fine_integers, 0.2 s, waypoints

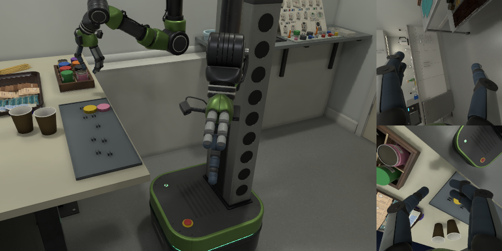R 432 -224 878, -1 -1 -100, -68 74 0, 40, tips 0 -30 146, 12 28 146, -12 28 147. L 323 599 952, 48 75 -46, -25 -38 -89, 126, tips 0 75 145, 12 -74 147, -12 -74 147. Base. Camera 573 1020 1306, -36 -79 -50, -91 41 3
43156,-22414,87780,11371,-29209,56,4034,0,-2960,14599,1152,2757,14637,-1151,2810,14670,32280,59924,95223,-19783,5823,-3553,12610,0,7519,14543,1151,-7408,14653,-1152,-7408,14653,0,0,0

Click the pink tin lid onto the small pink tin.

42405,-15981,87327,10731,-29449,-81,4038,0,-3020,14588,1151,2738,14638,-1151,2854,14694,32259,59923,95224,-19787,5825,-3560,12610,0,7519,14543,1151,-7410,14652,-1152,-7410,14652,-3,-16,0
